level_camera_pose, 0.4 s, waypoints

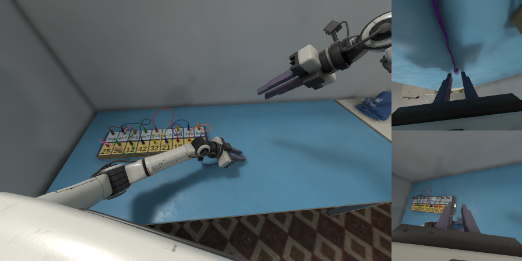R 252 263 421, -46 78 43, 87 49 4, 30. L 224 562 336, 80 57 19, -23 0 97, 29. Base. Head 14 48. Camera 589, 0 74 67, 100 0 0
R563566355454578543587549504030 L556641334580557519477500597029 B500500500 E500500

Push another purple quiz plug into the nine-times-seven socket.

R563566355455578543588548504030 L556643334580557519476500597029 E498500
